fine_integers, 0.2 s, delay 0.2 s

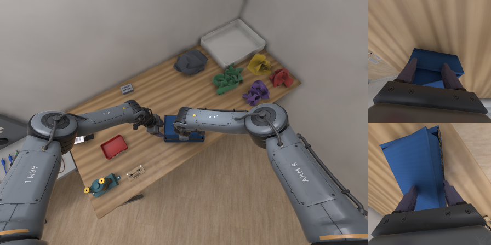R 489 2 112, 22 0 -98, -98 0 -22, 66. L 511 128 84, 0 -33 -95, 100 0 0, 63. Base. Head 0 69. Camera 216 0 952, 36 0 -93, 0 -100 0
48874,223,11218,-21038,21049,-2314,6609,51083,12822,8369,20416,20406,-3434,6320,0,0,0,-4,11998

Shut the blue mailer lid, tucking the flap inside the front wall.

46965,132,9525,-21314,21463,-1647,6525,51018,12856,7295,20461,20580,-3246,6404,-23,3,3,4,11999
